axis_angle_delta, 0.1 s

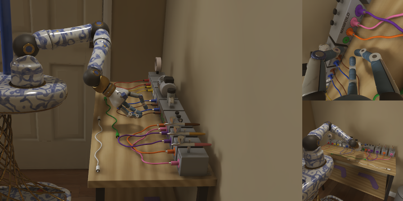R 569 -182 73, 81 -6 -58, -58 7 -81, 23, tips 0 -32 146, 12 7 147, -12 7 147. Base. Camera 421 -1585 660, 13 93 -35, 99 -11 6

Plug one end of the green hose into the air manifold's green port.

position: -1.1 -0.2 0.1; rotation: -0.02 0.08 -1.00 9.6; gripper: 2.3; thumb: 0.0 0.0 -0.1; index: 0.0 0.0 0.0; middle: 0.0 0.0 0.0
base: 0.0 0.0 0.0
